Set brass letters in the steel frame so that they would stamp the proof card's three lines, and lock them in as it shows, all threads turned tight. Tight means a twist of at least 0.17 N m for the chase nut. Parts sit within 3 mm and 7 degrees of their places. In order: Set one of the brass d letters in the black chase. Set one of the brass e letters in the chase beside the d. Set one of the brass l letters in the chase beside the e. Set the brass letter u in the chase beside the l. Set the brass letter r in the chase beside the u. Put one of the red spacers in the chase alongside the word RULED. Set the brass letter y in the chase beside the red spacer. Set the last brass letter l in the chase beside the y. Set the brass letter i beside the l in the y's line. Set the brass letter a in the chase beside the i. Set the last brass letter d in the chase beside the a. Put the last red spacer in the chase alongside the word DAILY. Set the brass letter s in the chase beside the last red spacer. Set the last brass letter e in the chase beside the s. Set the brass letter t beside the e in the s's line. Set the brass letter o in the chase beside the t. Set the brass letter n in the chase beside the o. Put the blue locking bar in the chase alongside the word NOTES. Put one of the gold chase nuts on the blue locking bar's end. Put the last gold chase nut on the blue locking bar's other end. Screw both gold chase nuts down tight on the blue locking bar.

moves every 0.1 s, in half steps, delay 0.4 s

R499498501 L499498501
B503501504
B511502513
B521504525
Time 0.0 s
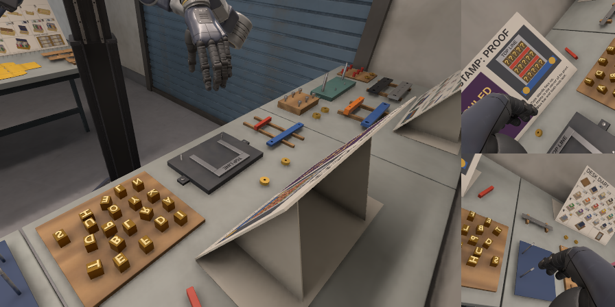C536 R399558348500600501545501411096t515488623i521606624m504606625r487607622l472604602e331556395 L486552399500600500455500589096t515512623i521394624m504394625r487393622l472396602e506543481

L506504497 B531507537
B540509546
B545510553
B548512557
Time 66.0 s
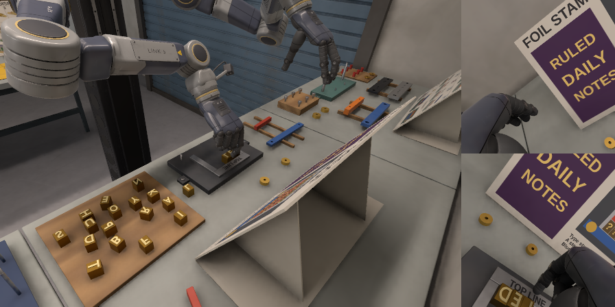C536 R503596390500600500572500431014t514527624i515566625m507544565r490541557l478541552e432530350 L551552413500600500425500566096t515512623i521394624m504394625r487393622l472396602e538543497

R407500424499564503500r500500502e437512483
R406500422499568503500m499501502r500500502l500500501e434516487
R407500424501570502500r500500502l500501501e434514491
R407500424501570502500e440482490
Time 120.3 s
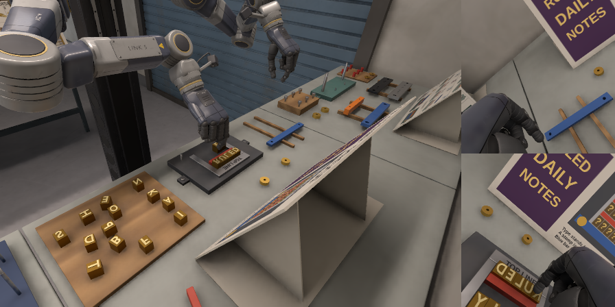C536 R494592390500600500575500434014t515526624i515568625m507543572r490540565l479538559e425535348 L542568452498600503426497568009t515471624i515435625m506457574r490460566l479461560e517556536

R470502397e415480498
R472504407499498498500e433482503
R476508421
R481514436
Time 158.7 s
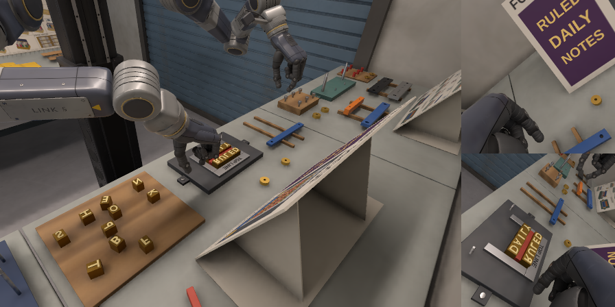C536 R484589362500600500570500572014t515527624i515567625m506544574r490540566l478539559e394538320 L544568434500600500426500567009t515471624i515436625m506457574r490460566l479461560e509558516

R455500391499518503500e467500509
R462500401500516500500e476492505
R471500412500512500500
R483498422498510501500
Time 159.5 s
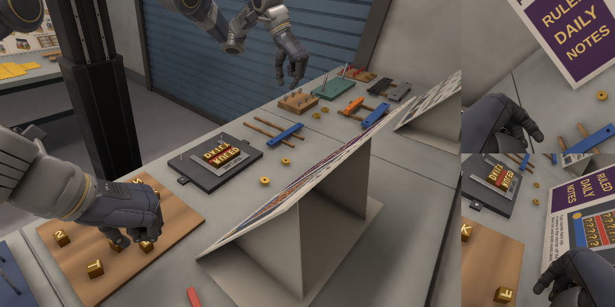C536 R466589315500600501586499551014t515527624i515567625m506544574r490540566l478539559e373537323 L546568436500600500426500567009t515471624i515436625m506457574r490460566l479461560e507558517

R559500474
R571500482
R576508488
R573518490
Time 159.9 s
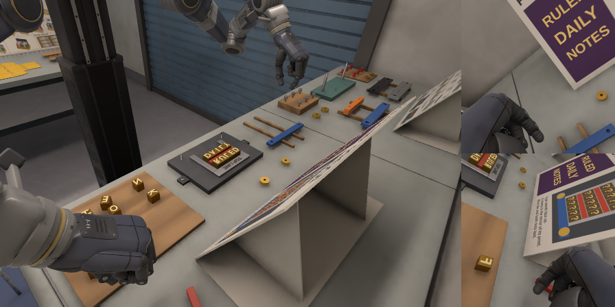C536 R469589301500600501588499547014t515527624i515567625m506544574r490540566l478539559e379537321 L546568436501600500426500567009t515471624i515436625m506457574r490460566l479461560e507558517

R559530494
R540538496
R523540498
R511538499
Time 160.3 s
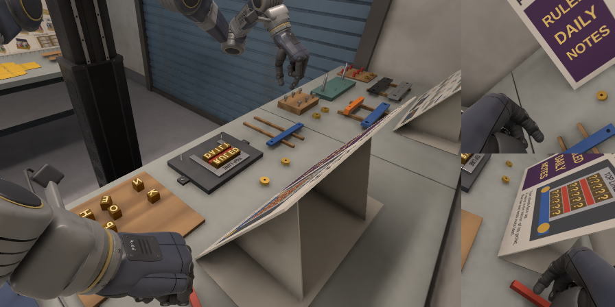C536 R483590297500600501588499547014t515527624i515567625m506544574r490540566l478539559e395535319 L546568436501600500426500567009t515471624i515436625m506457574r490460566l479461560e507558517

R503522501e512504503
hold
hold
hold
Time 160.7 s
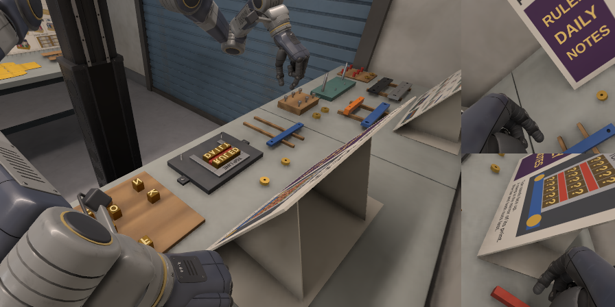C536 R494598295500600501588499547014t515527624i515567625m506544574r490540566l478539559e408538321 L546568436500600500426500567009t515471624i515436625m506457574r490460566l479461560e507558518

R496502506498500501500
R496508511
R495516509498500501500
R497520504
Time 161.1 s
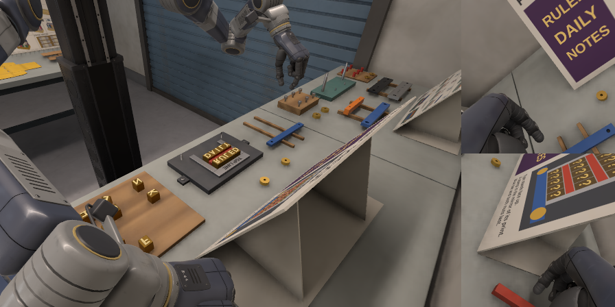C536 R494601295500600501588499547014t515527624i515567625m506544574r490540566l478539559e409539321 L546568436500600500426500567009t515471624i515436625m506457574r490460566l479461560e507558518

R498520501
R498518501
hold
R498502501
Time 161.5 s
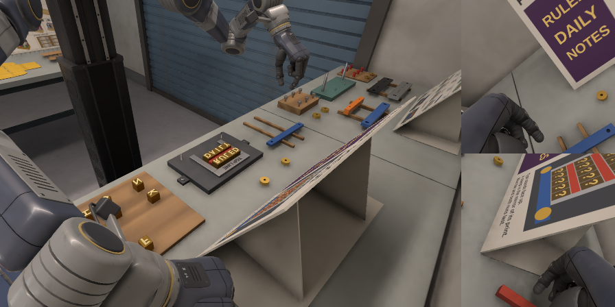C536 R494603297500600500588501547014t515527624i515567625m506544574r490540566l478539559e408540321 L546568436500600500426500567009t515471624i515436625m506457574r490460566l479461560e507558518

hold
hold
Rt500503500i500496500
Rt500508500i501492500
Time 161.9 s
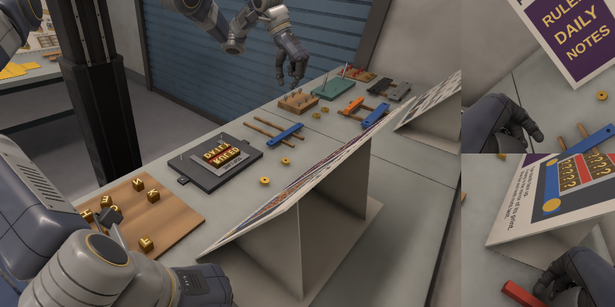C536 R494607296499600499588501547014t515527624i515567625m506544574r490540566l478539559e409542322 L546568436500600500426500567009t515471624i515436625m506457574r490460566l479461560e507558518

Rt500504499i500496499m500500499
Rt500501500i500498500m500499500
Rt500502500i500496500
Rt500502501i500498501
Rt500503500i500496500
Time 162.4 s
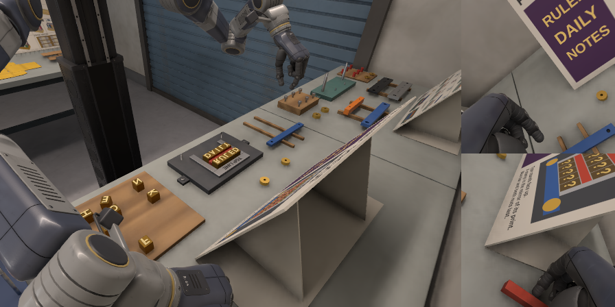C536 R494607296500600499588501547006t515531624i516562625m506544574r490540566l478539559e409542322 L546568436500600500426500567009t515471624i515436625m506457574r490460566l479461560e507558518

Rt500502500i500499500
Rt501504498i501495498m500500499
Rt501509497i502490496m500500497r500500497l501501498
R498496501t501512496i502488495
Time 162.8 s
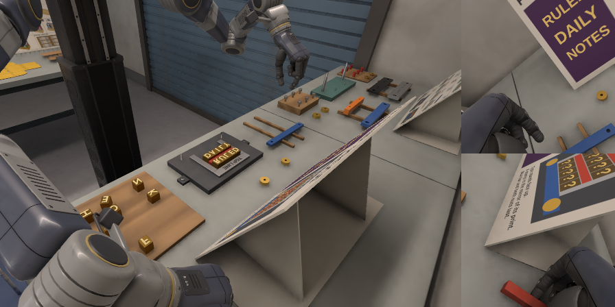C536 R494607296500600499588501547003t515533624i516559626m506543574r490540566l478539559e409542322 L546568436500600500426500567009t515471624i515436625m506457574r490460566l479461560e507558518

R496478502i502489496m500500497r500500497l501500497
R495456503m500500497r500500497l501500498
R479446503m500500497l500500498
R462448505m500500497r500500497l500500498e455478488
R440460509e433480490
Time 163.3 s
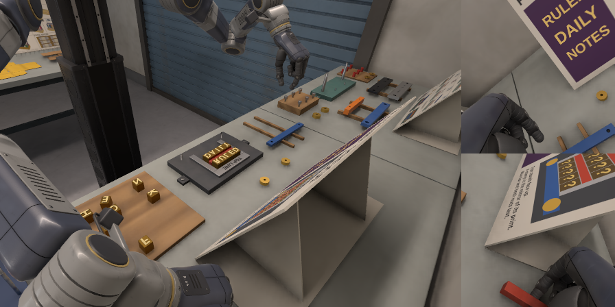C536 R494607296499600499588501547001t515534624i516556625m506543572r490540564l479540558e409542322 L546568436500600500426500567009t515471624i515436625m506457574r490460566l479461560e507558518

R423474510m500500497r500501497l500501498
R414486514
R419494521502502499500t502511497m500500497r500501498l500501498
R433498532502504499500e427508515
